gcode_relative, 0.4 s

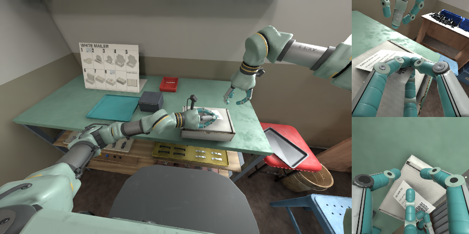R 574 -205 147, 12 0 -99, -99 -3 -12, 39, tips 0 -27 146, 24 14 147, -24 14 147. L 478 -113 117, 39 -90 -20, -58 -41 70, 0, tips 0 7 146, 6 -3 146, -8 -5 147. Base. Head 7 46. Camera 106 9 490, 69 8 -72, 12 -99 0

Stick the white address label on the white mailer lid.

T1 G91 G1 X-5.7 Y50.8 Z-17.3 A0.0 B0.0 C0.0 S39.3
T2 G91 G1 X0.1 Y0.1 Z2.7
T2 M100 (thumb) 0.0 7.3 3.6
T2 M100 (index) 10.6 -6.1 5.6
T2 M100 (middle) -10.1 -7.0 5.3
